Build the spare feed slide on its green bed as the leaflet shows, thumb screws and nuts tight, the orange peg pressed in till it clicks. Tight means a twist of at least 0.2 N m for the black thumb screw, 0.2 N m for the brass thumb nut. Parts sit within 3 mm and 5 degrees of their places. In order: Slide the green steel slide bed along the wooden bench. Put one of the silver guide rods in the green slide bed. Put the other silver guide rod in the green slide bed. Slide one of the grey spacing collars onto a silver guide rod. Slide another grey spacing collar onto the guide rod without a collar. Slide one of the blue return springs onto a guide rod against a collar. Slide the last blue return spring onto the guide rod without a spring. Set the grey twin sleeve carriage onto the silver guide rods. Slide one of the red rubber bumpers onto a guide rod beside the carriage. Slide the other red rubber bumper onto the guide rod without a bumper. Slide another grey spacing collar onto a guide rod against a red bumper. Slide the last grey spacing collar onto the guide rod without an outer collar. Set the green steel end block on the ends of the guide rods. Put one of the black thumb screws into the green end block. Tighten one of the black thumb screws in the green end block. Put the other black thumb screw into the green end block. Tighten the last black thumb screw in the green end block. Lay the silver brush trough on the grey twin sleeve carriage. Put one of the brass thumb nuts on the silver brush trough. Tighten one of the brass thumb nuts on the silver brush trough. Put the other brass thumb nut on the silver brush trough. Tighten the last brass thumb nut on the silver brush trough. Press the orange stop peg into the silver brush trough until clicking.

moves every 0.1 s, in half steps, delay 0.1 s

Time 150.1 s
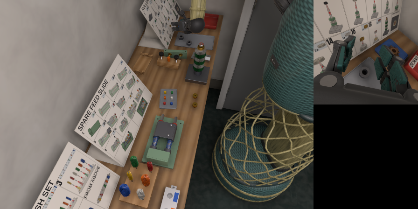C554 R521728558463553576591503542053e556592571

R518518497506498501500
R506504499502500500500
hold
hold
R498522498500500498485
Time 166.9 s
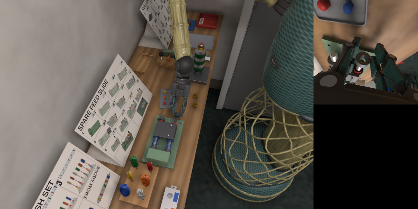C554 R514742412487587452597501476032e517618534

R496500489
R498500488
R498500488
R498500488
R498500488
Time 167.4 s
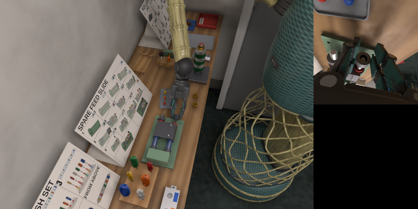C554 R513742409487587452597501476032e516618531

R498500488
R498500488
R498500488
R498500488
R498500490
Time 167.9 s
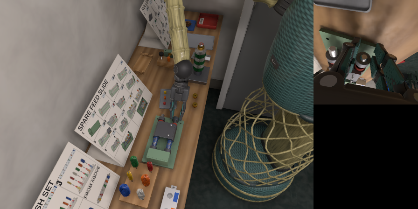C554 R512742406487587452597501476032e515618528

R498500490
R498500488
R498500488
R498500490
R499500492
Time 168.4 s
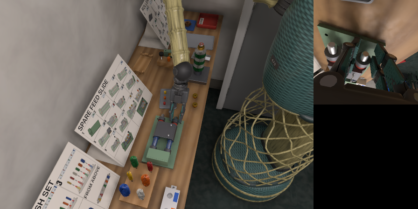C554 R512742403487587452597501476032e513618526

hold
hold
R500500500500500500510
hold
hold
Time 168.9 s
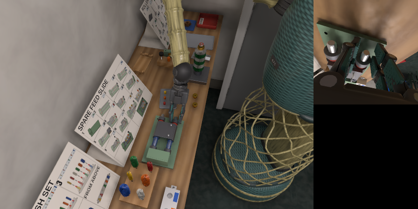C554 R511742402487587452597501476037e513618525

hold
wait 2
R500486500
R498468502502502500500
R492448520503508495500
R482436544506514491497
